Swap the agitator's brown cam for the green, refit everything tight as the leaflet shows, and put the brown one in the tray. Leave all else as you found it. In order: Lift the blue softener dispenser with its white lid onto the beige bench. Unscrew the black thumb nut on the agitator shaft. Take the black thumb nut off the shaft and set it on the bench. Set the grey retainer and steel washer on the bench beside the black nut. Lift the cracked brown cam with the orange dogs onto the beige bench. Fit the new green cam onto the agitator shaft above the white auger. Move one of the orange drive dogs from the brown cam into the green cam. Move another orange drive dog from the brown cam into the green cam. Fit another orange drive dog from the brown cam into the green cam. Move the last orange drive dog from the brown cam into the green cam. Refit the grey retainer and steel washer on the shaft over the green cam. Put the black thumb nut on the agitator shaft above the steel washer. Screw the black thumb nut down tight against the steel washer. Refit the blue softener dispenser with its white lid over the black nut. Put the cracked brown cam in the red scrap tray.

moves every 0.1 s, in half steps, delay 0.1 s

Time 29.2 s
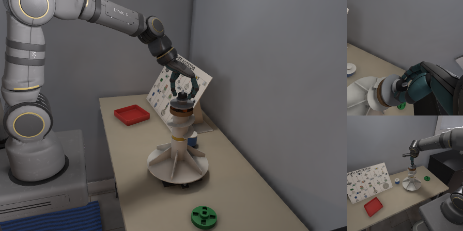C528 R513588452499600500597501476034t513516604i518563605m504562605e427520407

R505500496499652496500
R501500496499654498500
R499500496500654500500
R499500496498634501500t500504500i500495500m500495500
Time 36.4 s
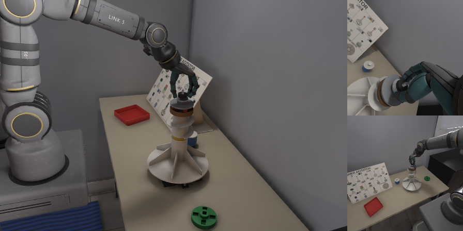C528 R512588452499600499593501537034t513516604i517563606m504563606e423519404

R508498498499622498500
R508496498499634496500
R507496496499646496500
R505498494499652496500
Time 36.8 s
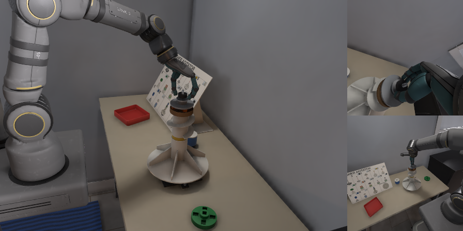C528 R513587452499600500592501460034t513516604i517563606m504563606e429520409

R503500495499654498500
R501502496498654501500
R499502496498638501500
R497502497498592501500e551552551
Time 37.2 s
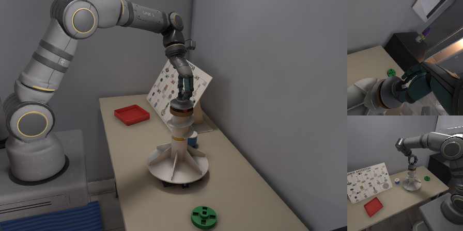C528 R514587452500600501525501403034t513516604i517563606m504563606e445528421

R498500499498546501500e512528538
Re487510533
Re478504532
R501498498e476504530
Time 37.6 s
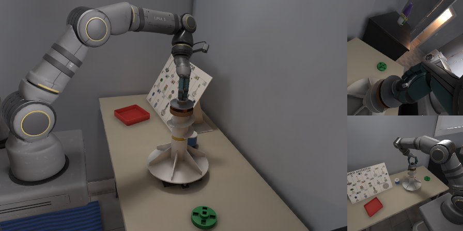C528 R513588452500600499496499400034t513516604i517563606m504563606e451535429

Re476504530
Re476508530
R501498498500514500500t500504500i500495500m500496500e489518533
R499498498502558499500t500505500i500494500m500494500
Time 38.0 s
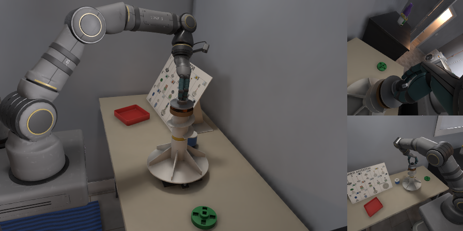C528 R513587451500600499496499400034t513516604i517563606m504563606e447536435

R497500497501586498500i500494500
R498502494501574498500t500499500i500494500m500494500
R498502494i500494500m500494500
Ri500499500m500494500
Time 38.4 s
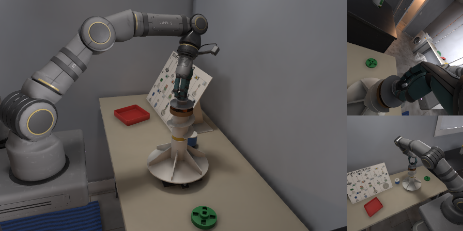C528 R513587451501600500457501410025t512518605i518556606m504556606e452543438

Rt501504499i500498499m500499499
Rt501512498i500494498m500498498
Rt502518496i500489497m500496498
R504498501499470502500t501518496i499489497m500495498
R504498501499426502500i499488497m500494498e459458488
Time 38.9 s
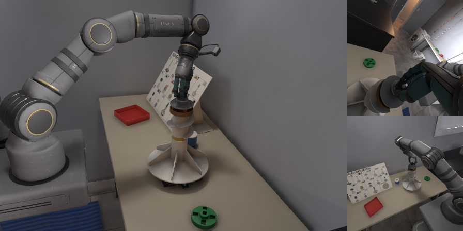C528 R513588451501600500455501411022t513519604i518554605m504555605e453544438

R504498501499384502500t501517495i499488496m500493497
R502498501500362500500t501518495
R501498502500352500500i499487495
R501498502500348500500t501519495
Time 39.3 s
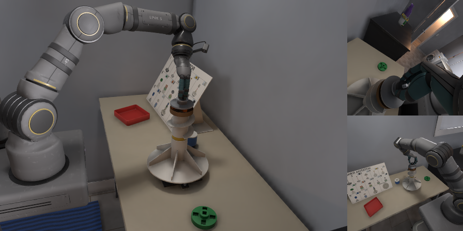C528 R513588451500600500508500400021t513520604i518553606m503554605e443534434

R499498502500346500500
R498498501500348500500
R498498501500352500500
R498498499500360500500
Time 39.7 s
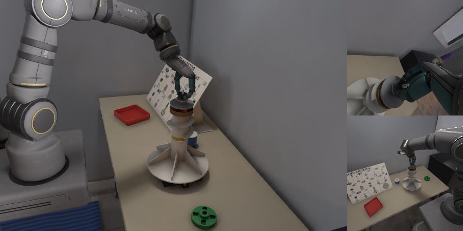C528 R514587452500600500583500444021t513520604i517553605m503554605e430522417

R498498499502370499500
R497498497502386499500
R499498496502398499500
R501500496502404499500
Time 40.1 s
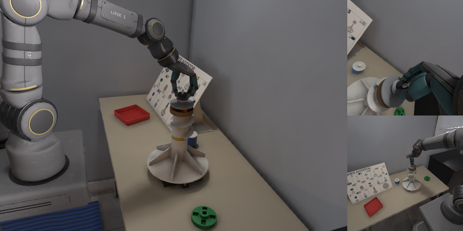C528 R513587453499600499599501512021t513521604i517554606m503555605e424519404

R501500496502404499500
R501498496502404499500t499517495i500485495m501492497
R503498495502398499500
R503498495502382501500
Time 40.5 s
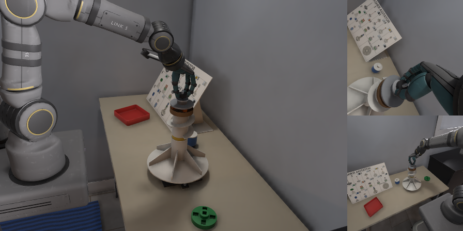C528 R512587452500600499572501569021t513522604i517555606m503555605e426519404

R503498495502366501500
R503498497502354501500
R503498497502348501500
R503498495503346503500e621576553
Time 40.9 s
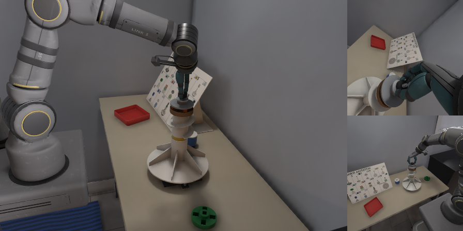C528 R512587452501600498517502598021t513521604i518554606m504555605e438523413

R505498494503356503500
R505498494501388504500
R503498497501424504500
R503498497501450502500
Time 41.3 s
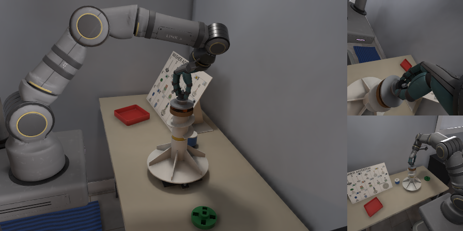C528 R512587452501600500430501572021t513521604i518554606m504555605e456535421

R503498497501460502500
R504498499500462500500
R504500499501462502500
R502502499499462502500e530526489
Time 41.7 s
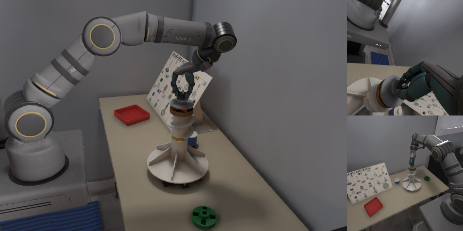C528 R512587452500600500415500552021t513521604i518554606m504555605e461540422

R504500499499464502500t499513497i499490497m500494498e536524466
R504498499500472500500t500504499i500497499m500499499e533518456
R503498497502482499500t500499500i500501500m500501500e526514461
R503498497t500499500i500501500m500502500
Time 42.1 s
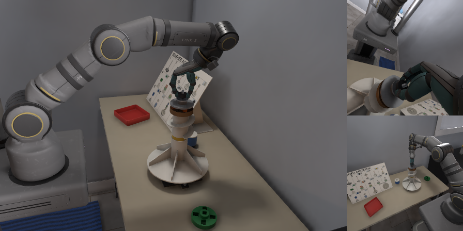C528 R512587451500600499405500530022t513520605i519554606m504555605e466544419

R503498497501508502500t499498500i500501500m500502500
R502498499501554502500t499498500i500502500m500502500
R500498500500602500500t499495500i500507500m500506500
R500498500500636500500t500497500i499507499m500505500
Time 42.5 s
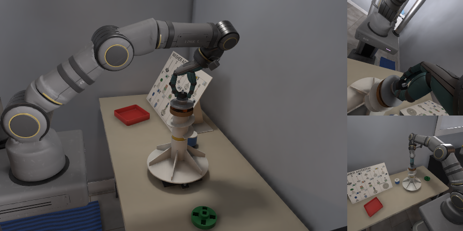C528 R513587452500600500406500534027t513518605i519557606m504558605e467544415

R500498500500648500500m500503500
R500498500502652499500i499501500
R500498500502654499500
R502498499502654499500
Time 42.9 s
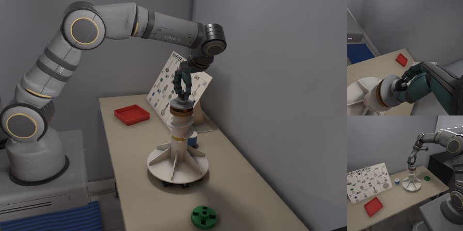C528 R513587452500600499461501592035t513516605i518564605m504563605e452529407

R502500499502650499500i500499500
R503500497502638499500
R501500498502626499500
R502500499500614500500t500501500
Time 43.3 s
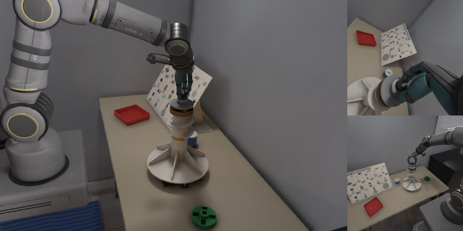C528 R513587452500600499538501593035t513515605i518563606m504563605e431520405

R502498501499606498500
R505498503501600498500
R505498503501602498500
R504498501501610498500
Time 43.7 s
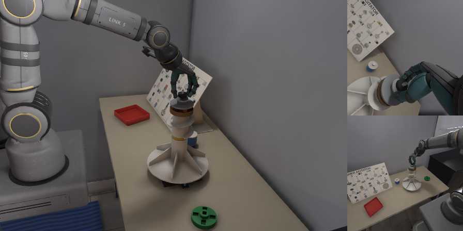C528 R512587452499600499590501543034t513516605i518563606m504563605e423519404

R506496498499618498500
R508496498499630496500
R507496496499642496500
R507498496499650496500
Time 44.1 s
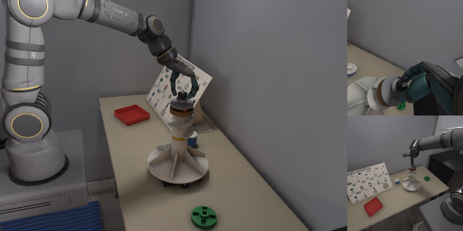C528 R513587452499600500597501478034t513516605i518563606m504563605e428520408

R505500496499652498500
R501502496500654500500
R499502496498650501500t500502500i500498500m500498500
R497500497498618501500t500505500i500494500m500495500
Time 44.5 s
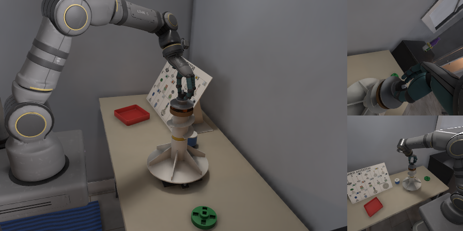C528 R514587452500600501554500416034t513516605i518563606m504563605e444528419

R499500498498574501500m500495500
R499498498498538501500t500505500i500494500m500495500
R499500496500524500500t500499500i500494500m500495500
R501500496500520500500t500499500i500498500m500497500
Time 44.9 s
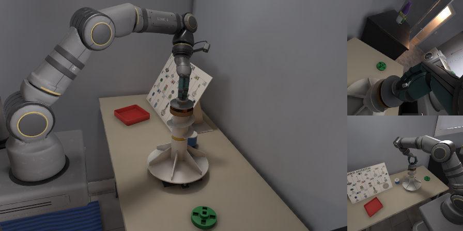C528 R513587452500600500493500400026t513519605i518558606m504558605e454537427

R501500498500520500500t501508498i500496498m500498499
R499500498500518500500t502517496i500492497m500497498
R500498500500518500500t502522493i499489496m500495497
R499498498500518500500t502520494
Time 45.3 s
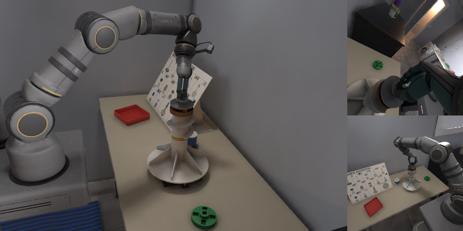C528 R513587451500600499479500402022t513520604i518555605m504556605e456539428

R499500496501520502500i499489497m500494498
R499500496501520502500e501510518
R498506494499520504500e489516539
R499502496500520500500e473520561
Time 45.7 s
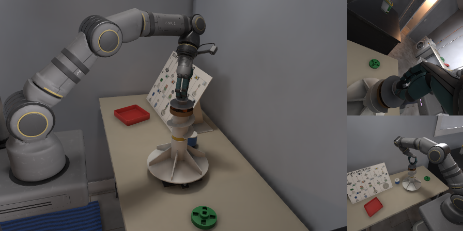C528 R513587451500600500469500405021t513521604i518554605m504556605e458541429

R497498497501518498500e469522562
R497496497503516495500e470518551
R495496497503514495500
hold
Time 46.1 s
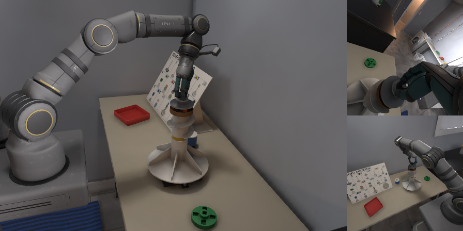C528 R513587451500600500459500409021t513521604i518553605m504555605e453544438

R497498497
hold
hold
R502498501499456502500e471484509
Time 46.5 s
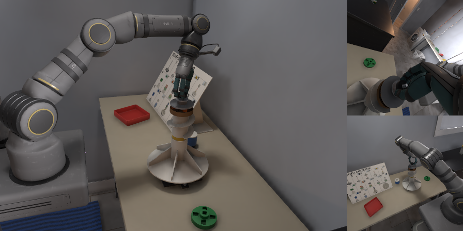C528 R513587451502600501455501411021t513521604i518553605m504555605e452545440

R502498501499412502500
R502496501499372502500
R500498500498354501500
R500498500498346501500
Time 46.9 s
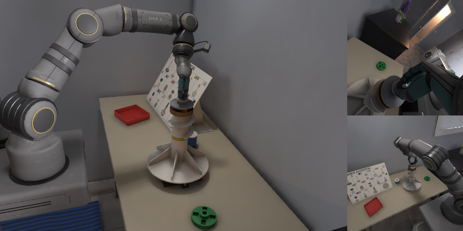C528 R514587452500600500502500400021t514521604i518554605m504556605e444539440

R500498500500344500500
R500498500500344500500
R499498498500346500500t499520494
R498498499499350498500
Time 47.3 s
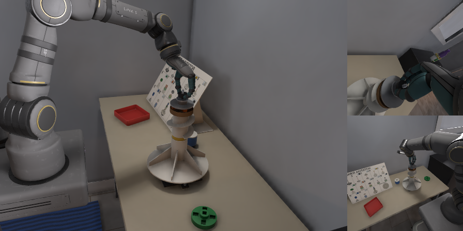C528 R513587452499600500572501431021t514521604i518554605m504555605e430524424

R498498499499354498500
R497500497499368498500
R499500496502384499500
R501500496502398499500
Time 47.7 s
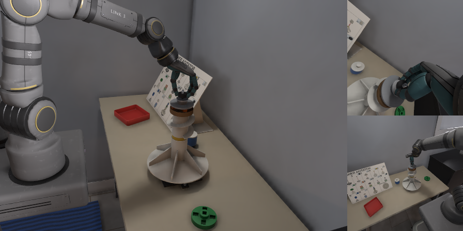C528 R513587453499600499599501517021t514522604i518555605m504556605e424519406

R503500495502402499500t499518495i499488496
R503498495501404498500
R503498495501404498500
R503498495501394498500
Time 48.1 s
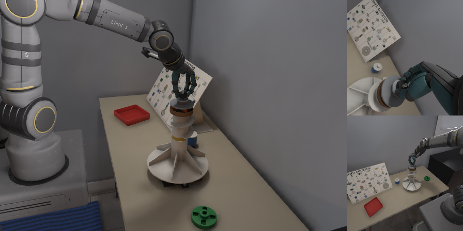C528 R512587452499600499574501567021t514522604i518555605m504556605e425519404

R503498495501376498500
R503498497502360499500
R505498496504350499500e613558580
R505498496502346501500t498518494
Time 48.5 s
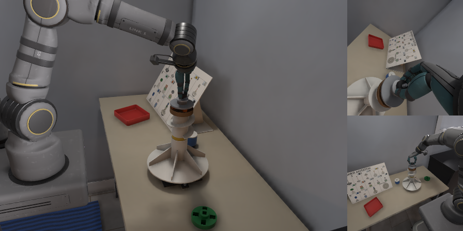C528 R512587452500600498511502599021t514522605i518555605m504556605e434522414

R505498496502346501500
R503500497502362501500
R503500497502398501500
R504498499502434501500
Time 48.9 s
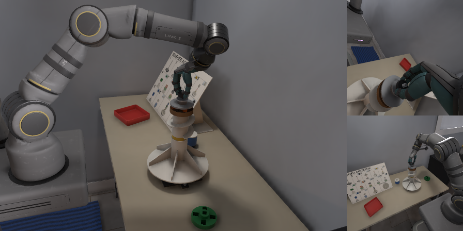C528 R512587451500600499433500574021t514522605i518555605m504556605e453534424

R504498499502454499500
R502498499500462500500
R502500501500462500500e522522497
R502500501500462500500e526520484
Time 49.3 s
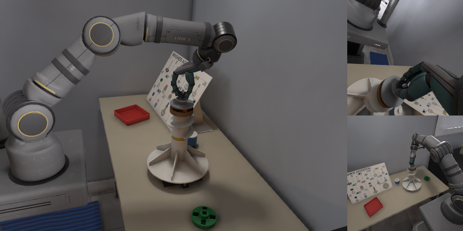C528 R512587451500600500414500552021t513522604i518555605m504556605e460540425

R502502501500462500500e531516463
R502500501500464500500t498513496i500491497m500495498e535518451
R502500501502472499500t499504499i500498499m500499499e533516450
R502498501502480499500t501500500i500501500m500501500e525514459
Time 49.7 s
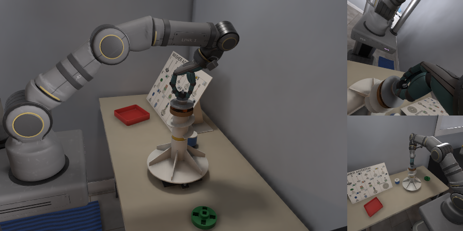C528 R512587451499600499406500535021t513522604i518554605m504556605e465543421

Rt500499500i500502500m500502500
R502498499502506499500t500499500i500502500m500502500
R500498500501554498500t499498500i500502500m500503500
R500498500500602500500t499495500i499506500m500505500
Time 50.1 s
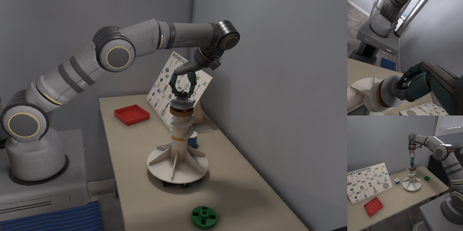C528 R513587451500600500404500527025t514520605i518557605m503558605e468545415

R498498501500636500500m500504500
R500498500500648500500t499497500
R500498500502652499500t499499500i500501500
R502498499502654499500
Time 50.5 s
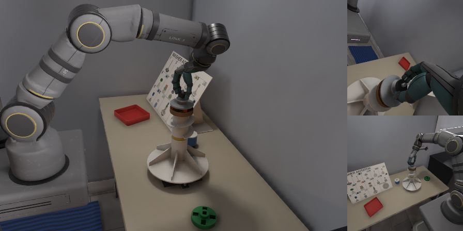C528 R512587452500600499442500581034t513516605i517563605m503563605e457532407

R502498499502654499500
R502498499502650499500t500501500
R502498499502638499500
R501500498500626500500
